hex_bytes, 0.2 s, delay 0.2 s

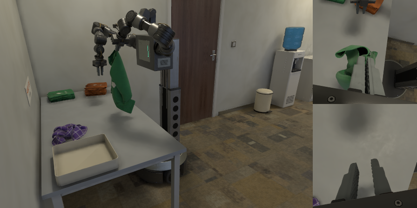R -490 391 1768, -8 100 4, 68 3 74, 22. L -276 156 1494, -38 71 60, 87 5 49, 3. Base. Camera 1454, -1 36 93, 100 2 0

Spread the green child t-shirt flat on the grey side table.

8017FE7F5800800800CCF800800800800800800FFF800800800
